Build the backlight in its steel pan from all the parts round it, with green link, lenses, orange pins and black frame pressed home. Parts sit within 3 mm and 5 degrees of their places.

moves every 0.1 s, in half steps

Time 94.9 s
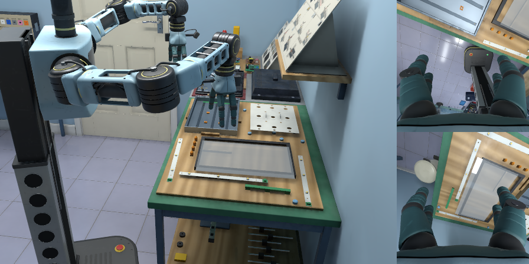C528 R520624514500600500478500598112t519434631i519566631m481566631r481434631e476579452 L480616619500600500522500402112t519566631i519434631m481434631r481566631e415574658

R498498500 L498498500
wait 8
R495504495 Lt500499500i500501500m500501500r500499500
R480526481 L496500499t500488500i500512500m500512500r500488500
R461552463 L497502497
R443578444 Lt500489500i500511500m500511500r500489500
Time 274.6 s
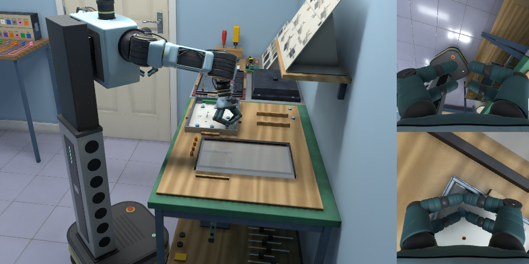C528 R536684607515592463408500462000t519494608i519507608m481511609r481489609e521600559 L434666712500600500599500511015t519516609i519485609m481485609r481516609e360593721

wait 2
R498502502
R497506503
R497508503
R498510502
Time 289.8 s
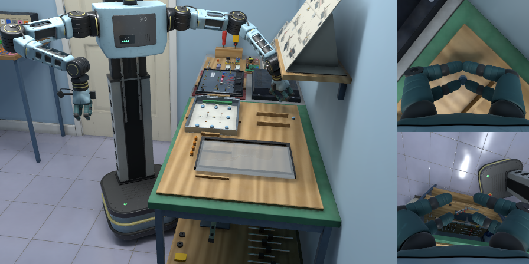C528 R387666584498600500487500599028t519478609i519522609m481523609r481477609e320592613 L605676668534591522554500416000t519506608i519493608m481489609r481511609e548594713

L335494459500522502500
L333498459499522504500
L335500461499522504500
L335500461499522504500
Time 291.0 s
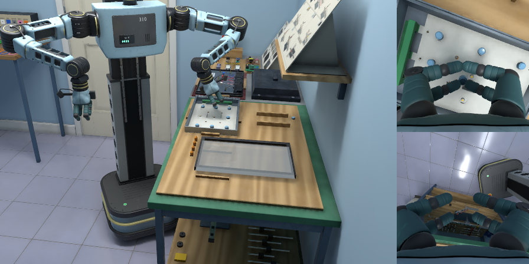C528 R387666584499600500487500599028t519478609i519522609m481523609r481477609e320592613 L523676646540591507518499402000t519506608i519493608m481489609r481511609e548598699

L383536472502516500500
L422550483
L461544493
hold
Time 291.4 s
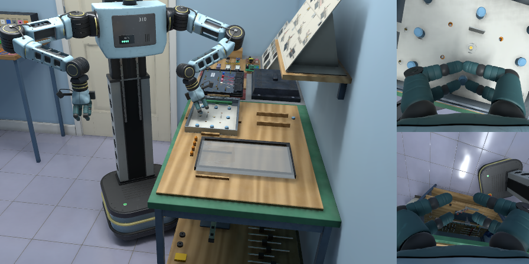C528 R387666584499600500487500599028t519478609i519522609m481523609r481477609e320592613 L511683643541591506513501401000t519506608i519493608m481489609r481511609e544606685

hold
Li500502499
hold
hold
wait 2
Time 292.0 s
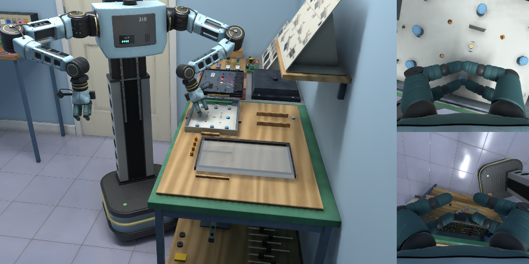C528 R387666584499600500487500599028t519478609i519522609m481523609r481477609e320592613 L510684643541591506513500401000t519506608i519493608m481489609r481511609e544606684

L502500502
hold
L502500502
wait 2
L499504504
L497508505
L497510505
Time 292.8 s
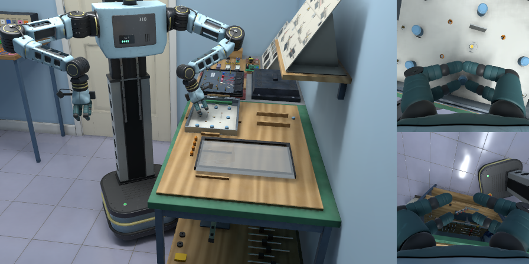C528 R387666584499600500487500599028t519478609i519522609m481523609r481477609e320592613 L510684643541591506513500401000t519506608i519493608m481489609r481511609e544606684

L499510504
L500510502
L500508500
L500506500
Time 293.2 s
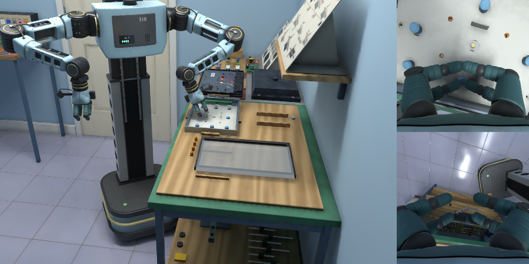C528 R387666584499600500487500599028t519478609i519522609m481523609r481477609e320592613 L510686643541591506513501401000t519506608i519493608m481489609r481511609e543607684

L500506502
hold
hold
hold
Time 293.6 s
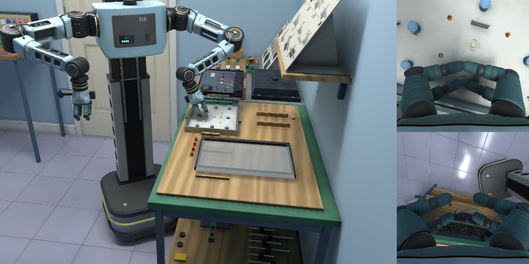C528 R387666584499600500487500599028t519478609i519522609m481523609r481477609e320592613 L510687643541591506513500401000t519506608i519493608m481489609r481511609e543608684

hold
Lt500503500i500498500m500499499r500501499
Lt500511501i500490501m500493500r500507500
Lt500515501i500485501m500489500r500511500
Lt500513500
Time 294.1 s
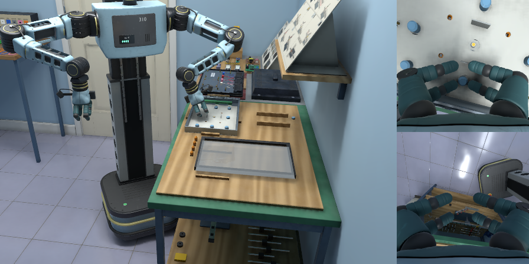C528 R387666584499600500487500599028t519478609i519522609m481523609r481477609e320592613 L510687643541591506513500401018t519518609i519484609m481482609r481518609e543608684

hold
Lt500503500m500497500
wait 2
L502496502
L502488502
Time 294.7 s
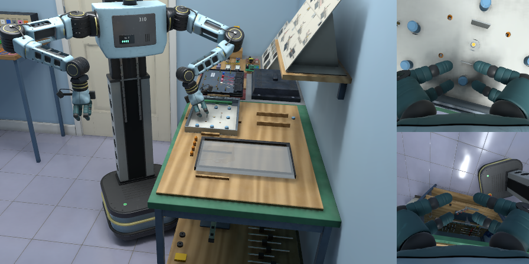C528 R387666584499600500487500599028t519478609i519522609m481523609r481477609e320592613 L510687643541591506513501401028t519523609i519478610m481478609r481522609e543608684

L500466502
L500448500
L500452500
hold
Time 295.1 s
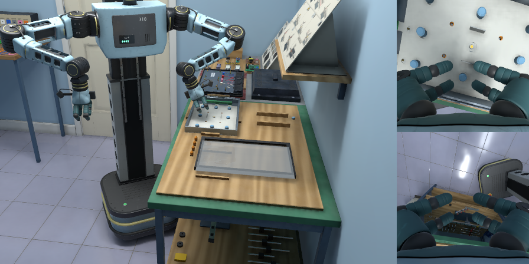C528 R387666584499600500487500599028t519478609i519522609m481523609r481477609e320592613 L510680643540591505513500401028t519523609i519478610m481478609r481522609e544605685

hold
hold
hold
L510502502495482505500t500495500i500505500m500505500r500495500
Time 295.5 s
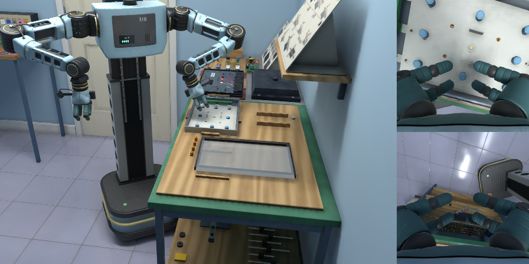C528 R387666584499600500487500599028t519478609i519522609m481523609r481477609e320592613 L510679643541591506513500401028t519522609i519478610m481478609r481522609e544605685

L522504503490462508500
L534506503487442513500t500495500i500505500m500505500r500495500e512488538
L542506503484430515500t500499499i500502499m500501499r500499499e512484539
L545506502486422515500t500497499i500504498m500504498r500496498
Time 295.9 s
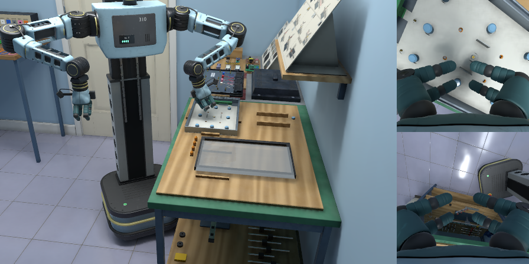C528 R387666584499600500487500599028t519478609i519522609m481523609r481477609e320592613 L515680644531594511545495411018t519518609i519483609m481482609r481518609e546603691

L545506502487418513500t500499499i500502499m500502499r500498499
L545506502491418512500t500497499i500505498m500505498r500495498
L547508502493418511500t500501501i500500501m500499501r500501501
L547508502498418510500t500498499i500502499m500502499r500498499
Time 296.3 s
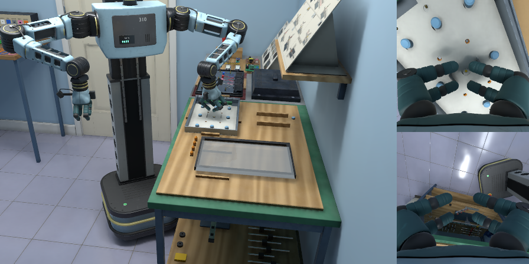C528 R387666584499600500487500599028t519478609i519522609m481523609r481477609e320592613 L523682644517597517582496442014t519516608i519486608m481485608r481515608e547602697

L544508504500418508500t500500501i500498501m500499501r500501501
L540506503503424505500r500500501
L534506503503436503500m500499501
L522504503503458503500
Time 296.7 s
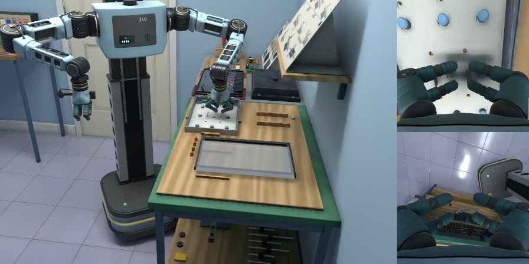C528 R387666584499600500487500599028t519478609i519522609m481523609r481477609e320592613 L529683644505597524598500481015t519516609i519485609m481485608r481515609e547602699

hold
L504500501500494500500
hold
hold
hold
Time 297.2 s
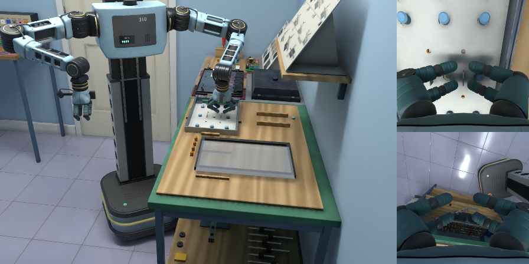C528 R387666584499600500487500599028t519478609i519522609m481523609r481477609e320592613 L530683644503597524599500487015t519516609i519484609m481485609r481515609e547602699

L498508500
L498518500498500500500
L500524500
L500522502
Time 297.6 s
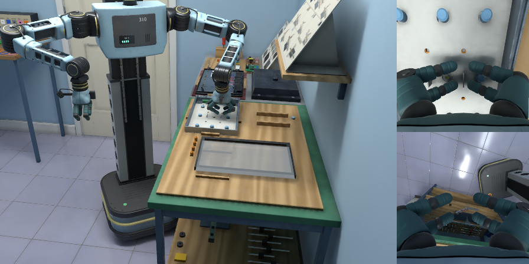C528 R387666584499600500487500599028t519478609i519522609m481523609r481477609e320592613 L530686644503597524599500487015t519516609i519484609m481485609r481515609e547602699

L500516502
hold
hold
hold
hold
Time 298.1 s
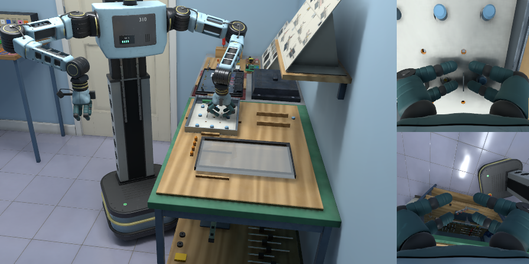C528 R387666584499600500487500599028t519478609i519522609m481523609r481477609e320592613 L530688644503597524599500487015t519516609i519484609m481485609r481515609e547603698

Lt500495500i500505500m500504500r500495500
hold
Lt500495500m500505500
Lt500495500i500505500m500505500r500495500
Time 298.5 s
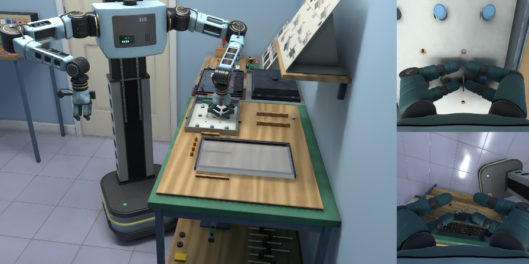C528 R387666584499600500487500599028t519478609i519522609m481523609r481477609e320592613 L530688644503597524599500487005t519510609i519489609m481489609r481511609e547603698

Lt500495500i500505500m500504500r500495500
Lt500495500m500504500r500495500
Lt500496500i500505500m500504500r500495500
Lt500500499i500501500m500500501r500499500
L500498502t500499498i500502498m500502498r500498498
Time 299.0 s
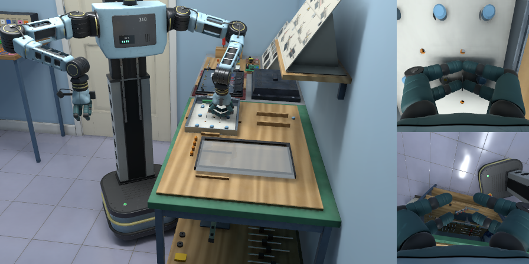C528 R387666584499600500487500599028t519478609i519522609m481523609r481477609e320592613 L530688644503597523599500487000t519507609i519493609m481492609r481507610e547603698

Lt500499498
Lm500502498
L499498504
hold
L499500504
L499500504
hold
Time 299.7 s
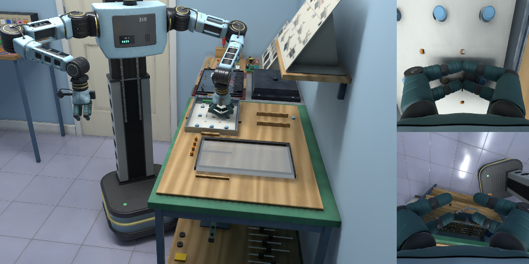C528 R387666584499600500487500599028t519478609i519522609m481523609r481477609e320592613 L530688644503597524599500487000t519506609i519493608m481492609r481507609e547603699

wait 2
Lt500500499i500500499m500500499r500500499
Lt500505500i500496500m500496500r500504500
Lt500510500i500491500m500492500r500509500
Lt500510501i500490501m500491501r500510501
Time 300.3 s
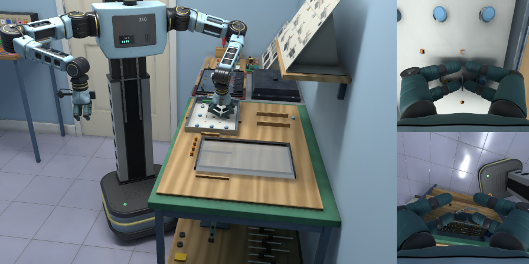C528 R387666584499600500487500599028t519478609i519522609m481523609r481477609e320592613 L530688644503597524599500487008t519513608i519488608m481487609r481512609e547603699

hold
Lr500504500
hold
hold
L500496502
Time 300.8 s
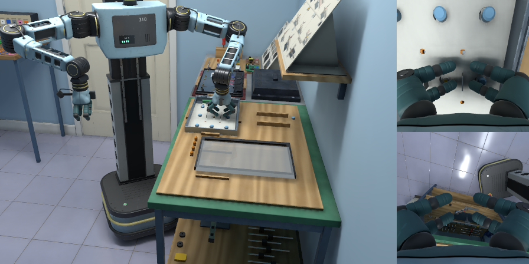C528 R387666584499600500487500599028t519478609i519522609m481523609r481477609e320592613 L530688644503597524599500487019t519517609i519482609m481482609r481517609e547603699

L500494502
L489484502498508502500
L470474506495522503500
L441470507493540505500
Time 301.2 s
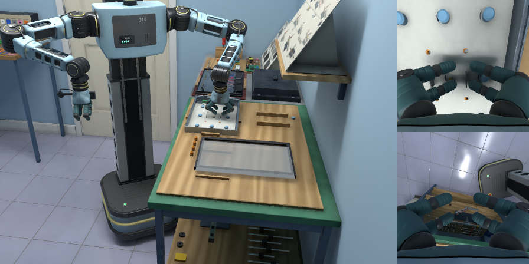C528 R387666584499600500487500599028t519478609i519522609m481523609r481477609e320592613 L528685645504598522598500480019t519517609i519482609m481482609r481517609e547602700

L411478513488558506500e500494498
L398488514488568506500
L403494513489566504500
L426496510491550502500
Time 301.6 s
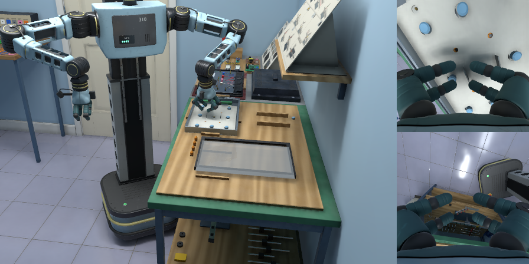C528 R387666584499600500487500599028t519478609i519522609m481523609r481477609e320592613 L512683646509599513584500446019t519517609i519482609m481482609r481517609e547602699

L457498507495528503500
hold
hold
hold
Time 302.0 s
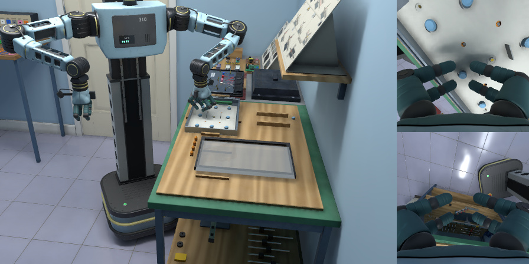C528 R387666584499600500487500599028t519478609i519522609m481523609r481477609e320592613 L508683647508599511579500439019t519517609i519482609m481482609r481517609e547603698

L500500502500500500500
hold
L502510502
L502522502
L502530502
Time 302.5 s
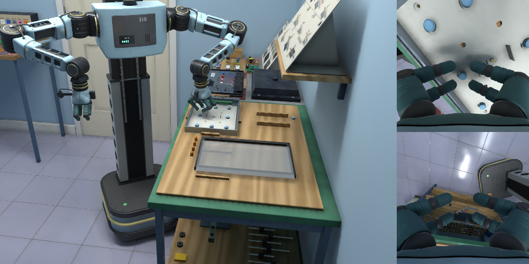C528 R387666584499600500487500599028t519478609i519522609m481523609r481477609e320592613 L509684647508599511579500439019t519517609i519482609m481482609r481517609e547603698

L500528502
L500518502
L500508502
hold
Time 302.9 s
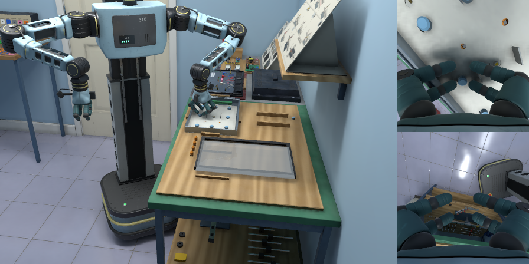C528 R387666584499600500487500599028t519478609i519522609m481523609r481477609e320592613 L509688647508599511579500439019t519517609i519482609m481482609r481517609e547605697

hold
hold
Lt500495500i500505500m500505500r500495500
hold
Lt500495500i500505500m500505500r500495500
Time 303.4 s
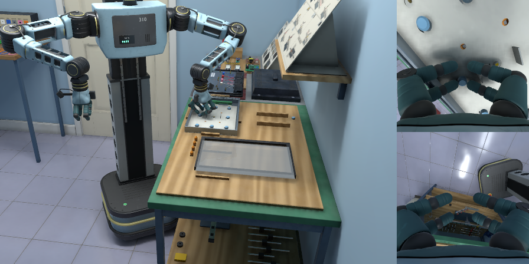C528 R387666584499600500487500599028t519478609i519522609m481523609r481477609e320592613 L509688647508599511579500439011t519513609i519486609m481486609r481514609e547605697

L500500502t500495500i500505500m500505500r500495500
Lt500495500i500505500m500505500r500495500
Lt500495500i500505500m500505500r500495500
Lt500495500i500505500m500501500r500500499
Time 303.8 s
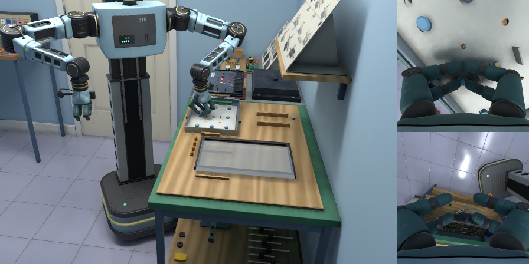C528 R387666584499600500487500599028t519478609i519522609m481523609r481477609e320592613 L509688647508599511579500439000t519507609i519491609m481489611r481511610e547605697

Lt500496500i500505500m500500499r500500499
Lt500499499i500502498m500504497r500496497
Lt500500498m500505497r500495497
Lm500504498r500496498
Lt500500499
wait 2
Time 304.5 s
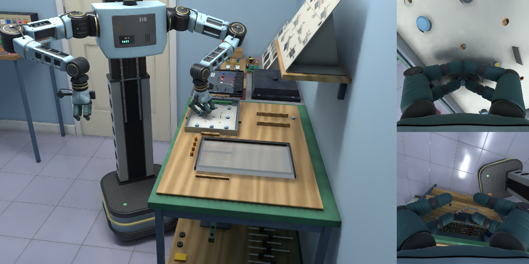C528 R387666584499600500487500599028t519478609i519522609m481523609r481477609e320592613 L509688647508599511579500439000t519507608i519493608m481489610r481511610e547605697

L500506500
L500514502
L500522502
L502528502
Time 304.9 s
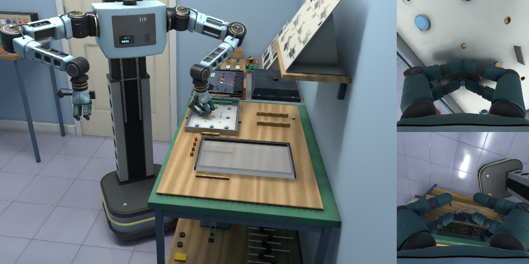C528 R387666584499600500487500599028t519478609i519522609m481523609r481477609e320592613 L508689647508599511579500439000t519507608i519493608m481489609r481511609e546605697

L502528502
L502526502
L502516502
L502500502
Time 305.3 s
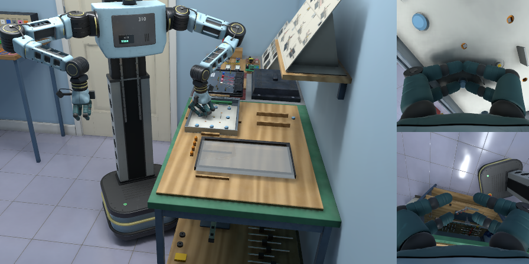C528 R387666584499600500487500599028t519478609i519522609m481523609r481477609e320592613 L508690647508599509579500439000t519507608i519493608m481489606r481512606e546605697

L502494502
L502494502
hold
hold
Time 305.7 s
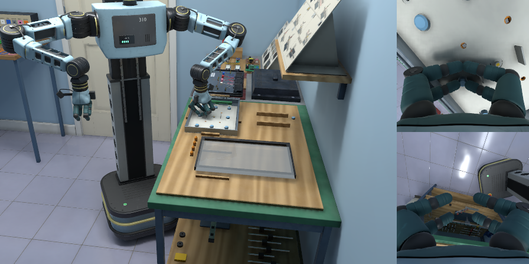C528 R387666584499600500487499599028t519478609i519522609m481523609r481477609e320592613 L508689646508599510579500439000t519507608i519493608m481488609r481511609e547605697

hold
hold
Lt500501500i500499500m500503498r500497498
Lt500507501i500494501m500498499r500502499
Lt500513501i500488501m500492500r500508500
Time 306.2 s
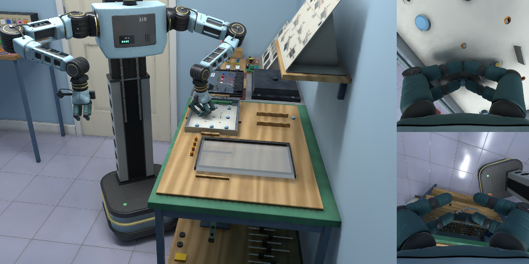C528 R387666584499600500487500599028t519478609i519522609m481523609r481477609e320592613 L508689647508599511579500439004t519510609i519490609m481488609r481512609e546605697

Lt500513501i500487501m500490500r500510500
Lt500509500m500490500r500509500
Lm500495500r500505500
hold
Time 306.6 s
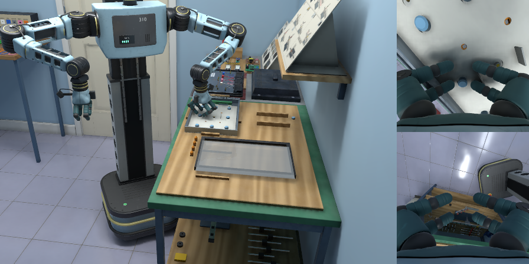C528 R387666584499600500487500599028t519478609i519522609m481523609r481477609e320592613 L509689647508599511579500439027t519521609i519479609m481478609r481521609e546605697

hold
L500496502
L500494502
L506478501500502500500
L516454502500504500500
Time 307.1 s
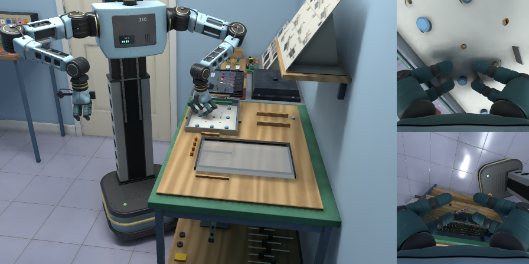C528 R387666584499600500487500599028t519478609i519522609m481523609r481477609e320592613 L509687647508599511579500438027t519522609i519479609m481478609r481521609e547605697

L545442500498512498500
L586448499499524496500
L624466497498534491500
L646484496500540490500
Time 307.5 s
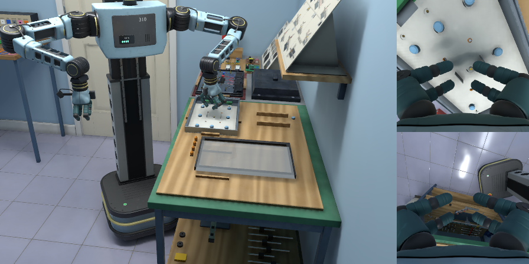C528 R387666584499600500487500599028t519478609i519522609m481523609r481477609e320592613 L524679646512599509569498428027t519522609i519479609m481478609r481521609e548599705

L655492496500542490500
L659496496501542488500
L659496496501542488500
L659498496501542486500
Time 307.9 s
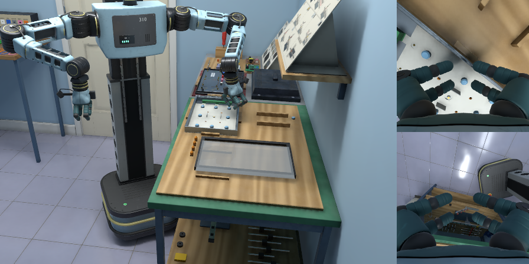C528 R387666584499600500487500599028t519478609i519522609m481523609r481477609e320592613 L550678645519598505550495413027t519522609i519479609m481478609r481521609e548596712

L657496494501542486500
L659496494501542486500
L659496494503542484500e503494488
L657498496503542484500
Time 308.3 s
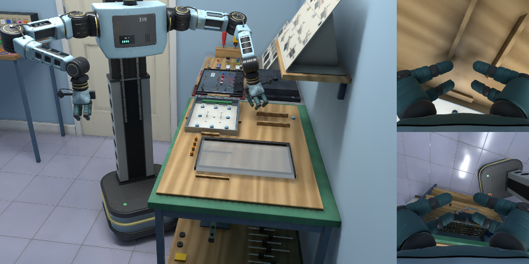C528 R387666584499600500487500599028t519478609i519522609m481523609r481477609e320592613 L577678644527596501527494404027t519522609i519479609m481478609r481521609e548595713

L657498496506542483500
L657496496506542483500
L657498494506542483500
L655500494506540483500
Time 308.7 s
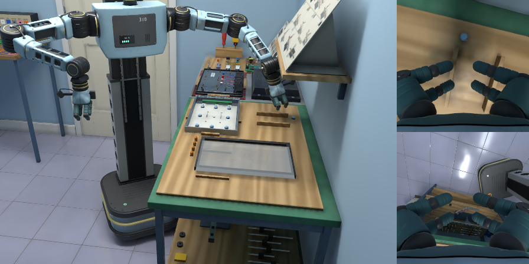C528 R387666584499600500487500599028t519478609i519522609m481523609r481477609e320592613 L604678643534594497503496400027t519522609i519479609m481478609r481521609e548596707

L634514495506536483500
L601532496505528487500
L562538497505518489500
L531528501
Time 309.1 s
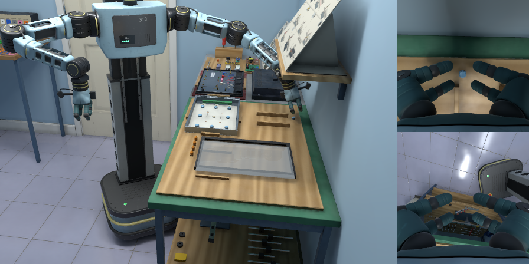C528 R387666584499600500487500599028t519478609i519522609m481523609r481477609e320592613 L621682643539592495487500401027t519522609i519479609m481478609r481521609e547602694

hold
hold
hold
hold
hold
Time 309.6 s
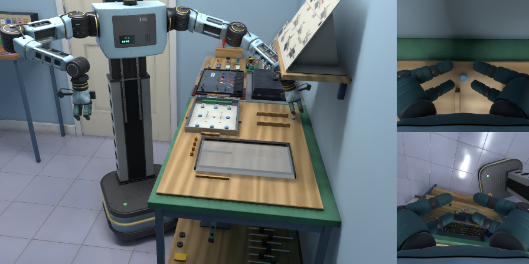C528 R387666584499600500487500599028t519478609i519522609m481523609r481477609e320592613 L622683643541591495487500401027t519522609i519479609m481478609r481521609e546603693

hold
L496498499
hold
L496498499
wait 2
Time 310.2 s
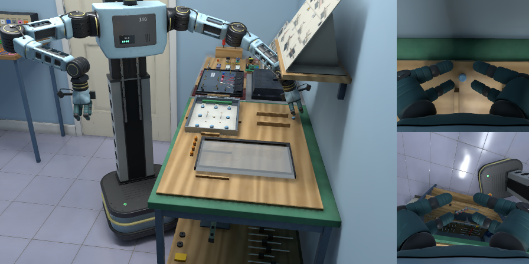C528 R387666584499600500487500599028t519478609i519522609m481523609r481477609e320592613 L621684642541591495487500401027t519522609i519479609m481478609r481521609e546603693

hold
L498508502t500499499i500502499m500502499r500498499
L500518502t500495497i500508496m500507496r500493496
L500526502498500502500t500498499i500503498m500503499r500498499
L500526502t500495498i500508496m500508496r500492496
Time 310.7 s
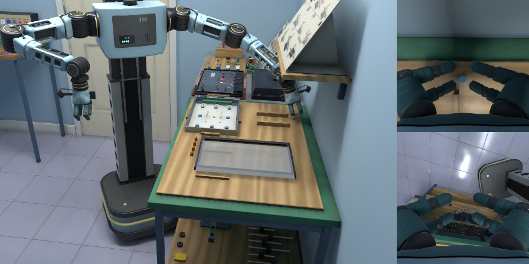C528 R387666584499600500487500599028t519478609i519522609m481523609r481477609e320592613 L621686642540591495486500401019t519518607i519483607m481482607r481518607e546605691

L500518502t500500501i500501501m500501501r500499501
L498508502500500500500t500496498i500507497m500507497r500493497
Lt500500501i500501501m500501501r500500501
Lt500501502i500497503m500497503r500503503
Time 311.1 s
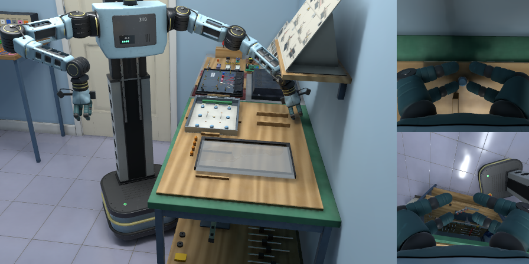C528 R387666584499600500487500599028t519478609i519522609m481523609r481477609e320592613 L622689642540592494487500401012t519516607i519488606m481487606r481513606e545607689

Li500495503
hold
Lm500498501
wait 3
L500500502t500495500i500505500m500505500r500495500
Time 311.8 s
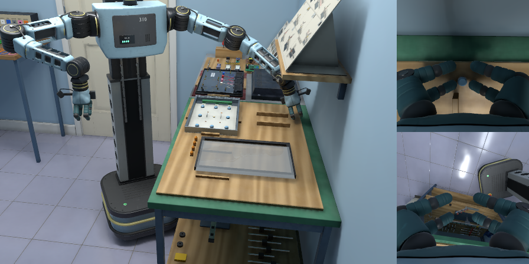C528 R387666584499600500487500599028t519478609i519522609m481523609r481477609e320592613 L622689642540592494487500401019t519518609i519483609m481482609r481517609e545607689

L500502502
Lt500495500m500505500r500495500
Lt500495500i500505500m500505500r500495500
Lt500495500i500505500m500505500r500495500
